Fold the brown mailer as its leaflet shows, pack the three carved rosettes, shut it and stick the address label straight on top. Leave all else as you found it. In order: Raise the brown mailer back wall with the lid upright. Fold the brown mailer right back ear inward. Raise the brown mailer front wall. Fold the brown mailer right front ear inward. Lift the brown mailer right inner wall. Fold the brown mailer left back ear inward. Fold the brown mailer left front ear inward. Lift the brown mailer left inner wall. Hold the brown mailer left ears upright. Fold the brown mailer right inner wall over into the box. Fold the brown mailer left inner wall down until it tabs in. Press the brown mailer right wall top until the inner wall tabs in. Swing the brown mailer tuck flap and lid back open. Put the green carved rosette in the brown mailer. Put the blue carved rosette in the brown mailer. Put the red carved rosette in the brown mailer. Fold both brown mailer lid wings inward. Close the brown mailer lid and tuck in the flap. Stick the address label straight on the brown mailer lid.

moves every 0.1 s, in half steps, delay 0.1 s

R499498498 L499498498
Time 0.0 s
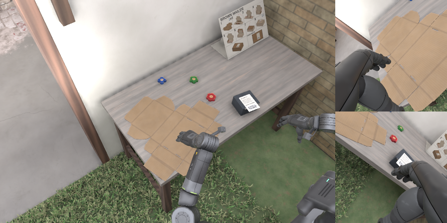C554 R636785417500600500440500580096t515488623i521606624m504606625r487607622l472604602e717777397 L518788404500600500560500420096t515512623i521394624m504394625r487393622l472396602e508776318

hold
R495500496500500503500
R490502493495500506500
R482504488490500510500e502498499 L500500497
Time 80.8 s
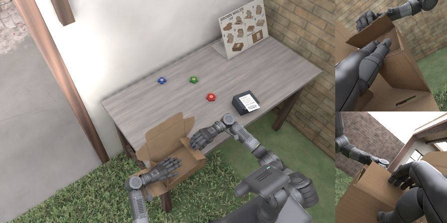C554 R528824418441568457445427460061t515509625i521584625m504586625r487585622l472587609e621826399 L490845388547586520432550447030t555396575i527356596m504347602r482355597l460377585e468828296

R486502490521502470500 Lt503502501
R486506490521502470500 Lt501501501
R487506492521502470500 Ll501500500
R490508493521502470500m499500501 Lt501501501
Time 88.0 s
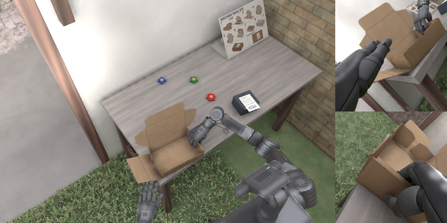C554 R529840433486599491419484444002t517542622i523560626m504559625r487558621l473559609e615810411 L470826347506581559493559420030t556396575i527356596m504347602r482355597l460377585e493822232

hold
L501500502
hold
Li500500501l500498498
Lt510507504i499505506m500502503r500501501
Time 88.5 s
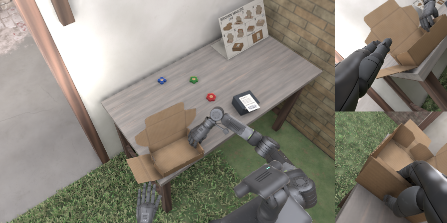C554 R529840433486599491419484444002t517542622i523560626m504559625r487558621l473559609e615810411 L469826346505581559494559420030t556396575i527356596m504347602r482355597l460377585e494822231

Lt522532520i497512512m500511510r501506506l500500499
Lt514562538i495526521m500525518r503514513l503505506
Lt480585544i496527519m500536518r504529520l507510511
Lt442585529m500532511r504524515l510515514
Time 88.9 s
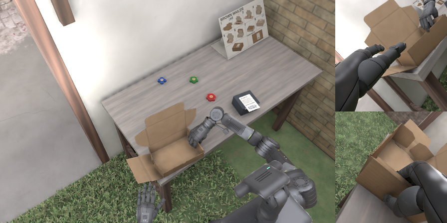C554 R529840433486599491419484444002t517542622i523560626m504559625r487558621l473559609e615810411 L469826346505581559494559420054t576440603i523375614m504365617r484365607l462380590e494822231

Li499513506m500521505
Lt472527499i499508503r501512504
Lt492510497l501501501
Lt494504499r500506502l501500501
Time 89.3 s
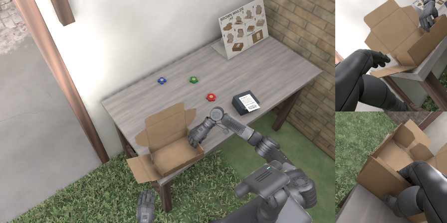C554 R529840433486599491419484444002t517542622i523560626m504559625r487558621l473559609e615810411 L469826346505581559494559420096t521510624i521393623m504393625r487390620l470394601e494822231

hold
Rt502534480r501498500 Ll501502501
hold
hold
L496502501t500497501i500502501m500501500r500501500
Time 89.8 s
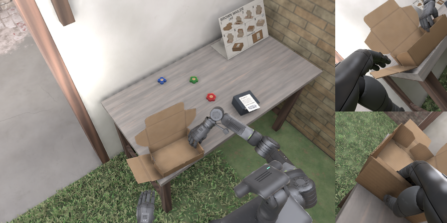C554 R529840433486599491419484444002t517542622i523560626m504559625r488558621l473559609e615810411 L469826346505581559494559420096t515512623i521394624m504393625r487393621l472396602e494822231

L476522500500504500500t500489501i500512501m500507500r500507500l500504503
L452540505502508499500t500484501i500517501m500512500r500512500l500508505
L441544520503510500500t500487500m500513500r500512500
L440532536503510500500t499489500m500512500r500512500l501507503
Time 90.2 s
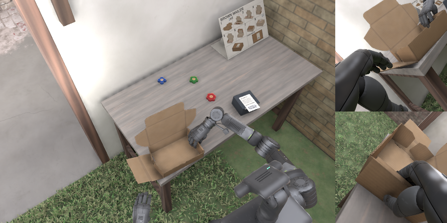C554 R529840433486599491419484444002t517542622i523560626m504558625r488558621l473559609e615810411 L462832347508580560490560421075t516497624i521410625m504405625r487405621l472403606e491824235

L441526545503510500500t499494500i500505500m500511500r500505500l501508503
L440524547504510499500t500493500i500505500m500501500r500507500l500509503
L442524546504510499500t501481498i500513500m500503500
L446522548503510500500t500498500i500502500m500501500
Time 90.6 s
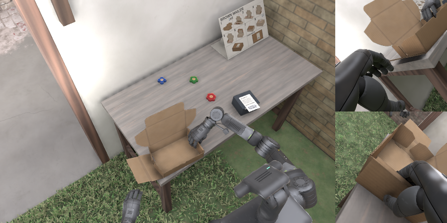C554 R529840433486599491419484444002t517542622i523560626m504558624r488558621l473559609e615810411 L450838356512578561485563423056t515486624i521418625m504412625r487414621l472412609e481827248

L463520556504514499500t500505500i500498500m500504500
Rt501534479i497474487r500497499 L483516566509518499500
L505508573510524497500
L518496570509528499500
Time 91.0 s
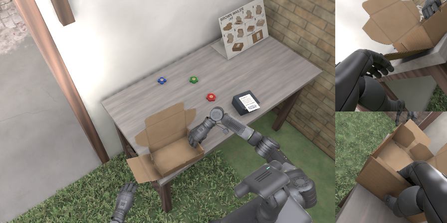C554 R529840432486599491419484444002t516542622i521560625m504559625r488558621l473559609e615810411 L446841369521575563476566429059t515490624i521416625m504415625r487415621l472413610e474830263

L525470559506532498500
L527446542502534499500
L533438536502534499500
L540442538502536499500
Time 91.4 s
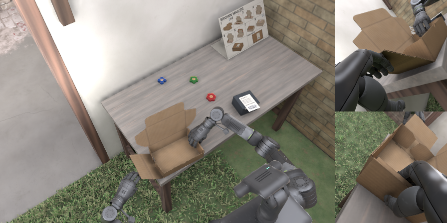C554 R529840432486599491419484443002t516542622i520560625m504559625r488558621l473559609e615810411 L452832378536573558462569438059t515490624i521416625m504416625r487415621l472413610e467827277

L542456539503538498500
L541464537505538494500
L538476537507538493500m499500500
L537482538509536491500
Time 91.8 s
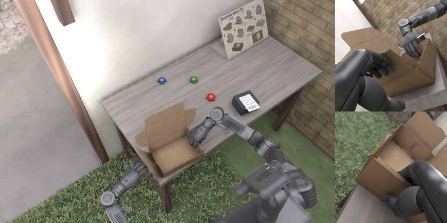C554 R529840432486599491419484443002t516542622i520560625m504559625r488558621l473559609e615810411 L460825385552569549450572452059t515490624i521416625m504416625r487415621l472413610e464824292

Rt501534480m501487493 L537492538509536489500
L540500535510534486500m500499500
L546502533506526488500
L550500533504516495500
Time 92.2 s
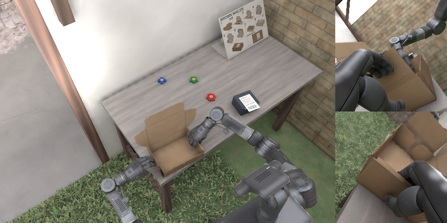C554 R529840433486599491419484443002t516542622i520560625m503559624r488558621l473559609e615810411 L468824392568561540447579469059t515490624i521417625m504416625r487415621l472413610e466822308

L552500532498506501500
L550500528498502504500e510508507
L536502519498500504500i500497500
Li500497501
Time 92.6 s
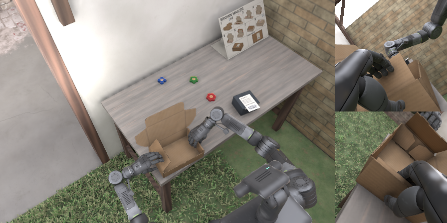C554 R529840433486599491419484443002t516542622i520559625m503558624r488558621l473559609e615810411 L477823397569562537445578471058t515490624i521417625m504417625r487415621l472413610e468823311

Li500499500
Li500501500m500497501
hold
L506502501496500508500
L511502505490500520500
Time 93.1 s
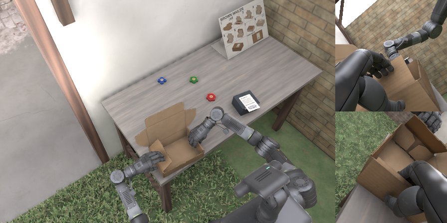C554 R529840433487599491419484443002t516542622i520559625m503558624r488558621l473559609e615810411 L478824397568563537445578470059t515490624i521416625m504417625r487415621l472413610e468823311

L515504507485500528500m501497501
L516506508483498532500
Rt500533480 L516508508482498533500
L513506508482500533500
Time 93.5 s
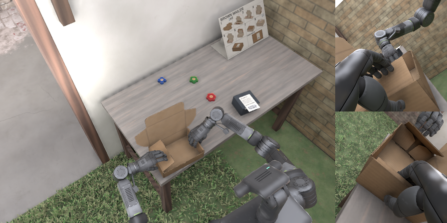C554 R529840433487599491419484443002t516542622i520559625m503558624r488558621l473559609e615810411 L480825398553579529430561462060t515490624i521416625m505415625r487415621l472413610e465820310

L512508506482500533500
L509510506482500533500m499500501
L509516506482500533500
L508520504483500532500
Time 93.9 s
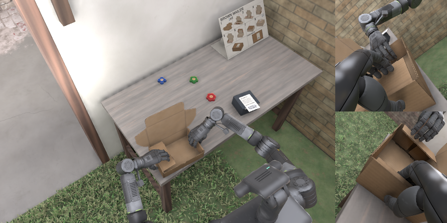C554 R529840433487599491419484443002t515542622i520559625m503558624r488558621l473559609e615810411 L481827399536591520420541456061t515490624i521416625m504414626r487415621l472413610e463817312

L504522502485500530500
L499522498485500528500m500501500
L495518496487500524500t500498500i500501500m500501499r500505500l500504500
L495516496490500520500t500491500i500504500m500503499r500506500l500506500
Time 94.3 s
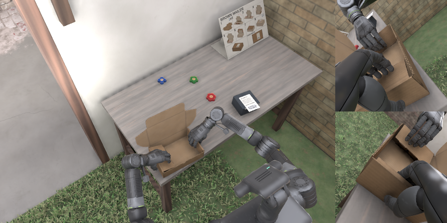C554 R529840433486599491419484443002t515542622i520559625m503558624r488558621l473559609e615810411 L480832399516598509414518453060t515490624i521416625m504414626r487416621l472414610e461813315

L497516500490500517500t500492500
L500516500492500516500t500494500i500505500
L501516502492500513500t500495500i500506500m500504500l500502500
L501516502494500512500i500505500m500504500r500501500l500503500
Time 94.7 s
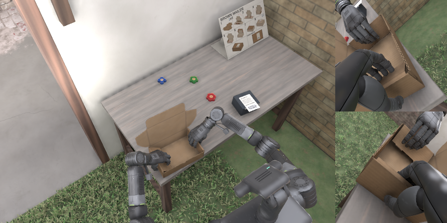C554 R529840433486599491419484443002t515542622i520559625m503558624r488558621l473559609e615810411 L480835398505600503413506452048t515482624i521420625m504417625r488421621l472420610e461811316

L501514502496500508500t500496500i500504500m500504500l501504500
L503514500497500507500t500496499i500504500m500504500l501504500
L502514499498500504500t500496499i500504500m500504500r500501500l500504500
L499512498t500496499i500504500m500504500l500503500
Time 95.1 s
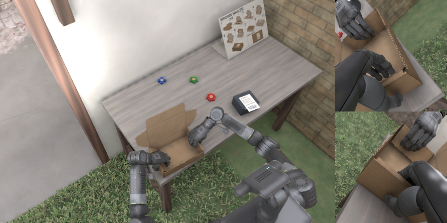C554 R529840433486599491419484443002t515542622i520559625m503558624r488558621l473559609e615810411 L480837398501600501412501452037t515476624i521425625m504423625r488422621l473425610e461811317

L496510498500500500500t500497500i500503500l500503500
L493506497502500496500t500497500i500503500m500502500r500501500l500503500
L493506497504500492500t500497500i500503500m500502500
L493506497504500492500i500503500m500502500l500502500
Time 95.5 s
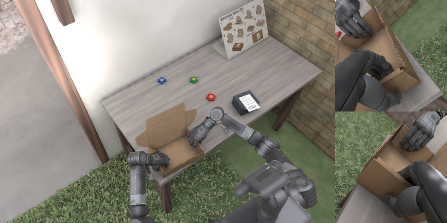C554 R529840433486599491419484443002t515542622i520559625m503558624r488558621l473559609e615810411 L479838398503600501412503452031t515473623i521428625m504426625r488423621l472428610e461812316

L495508496504500492500t500498500i500504500m500503500r500501500l500502500
L492506496504500492500t500497500i500504500l500502500
Rt500533481i499473487r500498500 L492504496t500496499i500505499m500503499r500501500l500502500
L492502496504500495500t500494499i500505499m500503499r500501500l500502500
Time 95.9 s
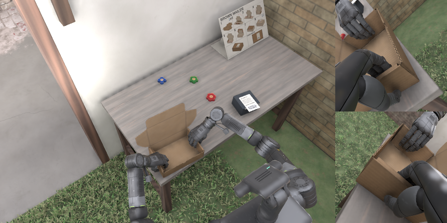C554 R529840433486599491419484443002t515542622i521559625m503558624r488558622l473559609e615810411 L478839398507600504413508452026t516470623i521430625m504428625r488424622l472430610e461813314

L494502495504500495500t500494499i500507499m500504499r500501500l500502500
L495502496504500492500t500495499r500502500
L496502498504500492500t501494498i500509498m500505499l500502500
Rr500497499 L496502498504500492500t501493498i499510498r500502500
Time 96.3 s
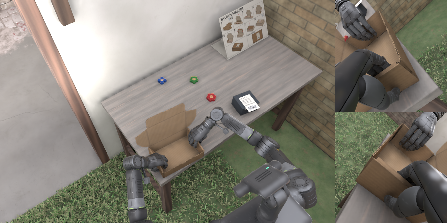C554 R529840433486599491419484444002t515542622i521560625m503559624r488558622l473559609e615810411 L478839397512599507413514452021t516466623i521430625m504430625r488425622l472432610e461814313

Lt501492498m500505499r500502500
Lt501491497i500510498m500505499r500502500l501502499
Lt501490497i500511498m500506499r500502500l501503499
Lt501489496i500512497r500502500
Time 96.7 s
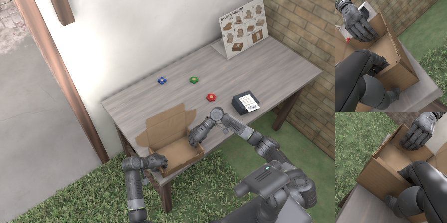C554 R529840433486599491419484444002t515542622i521560625m503559624r487558622l473559609e615810411 L478840397514599508413516453020t516466622i521431625m504430625r488428621l472433609e461814313

Lt501488496i499513497m501507498r500502500l500501500
Lt501487496r500503500
Lt501486495i500513497
Lt501485495i500514497m500507498r500503499l500502500
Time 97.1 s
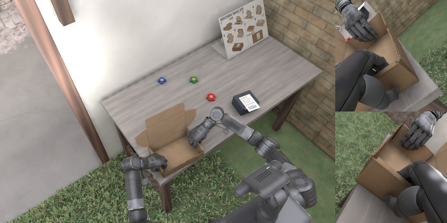C554 R529840433486599491419484444002t515542622i521559625m503558624r487558622l473559609e615810411 L478839397514599508413516453018t516465622i521432625m504431625r488431621l472433609e461814313

Lt501489497i500510498m500505499r500502500l500501500
Lt500497499i499502499m500501500r500499500l500499500
Lt500498500i500504499m500501500r500502501l500501500
Lt502481493i499513496m500506498r500506500
Lt504467483i499522492m500511495l500503500
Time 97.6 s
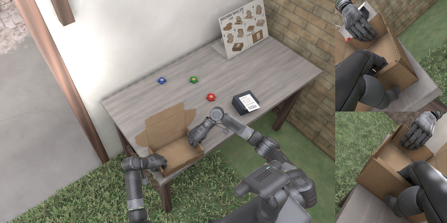C554 R529840433486599491419484444002t515542622i521559625m503558624r487558622l473559609e615810411 L477839397514599508413516453018t516465623i521433625m504432625r488432622l472434609e461814312

Lt505464480i499524491m500512495r500507498l501503499
Lt505465480r500507498l501504499
Lt505470483i500517494m500506499r500505499
Li500518494m501507499l500501500
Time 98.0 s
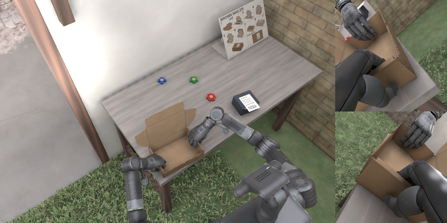C554 R529840433487599491419484444002t515542622i521559625m503558624r487558622l473559609e615810411 L477840397513599507413515452003t516458621i521440623m504439623r487439621l473437609e461814312

Lt505469482i499519493m501508498
Lt505467480i499520492m501509497r501505498
hold
R502510496t498526486i498477489m502489495 Lt504473486i500516494m500506498r500504499
R502504496t497521490i498480491m502491496r500498500 Lt502477490i497513496m499504499r500502499
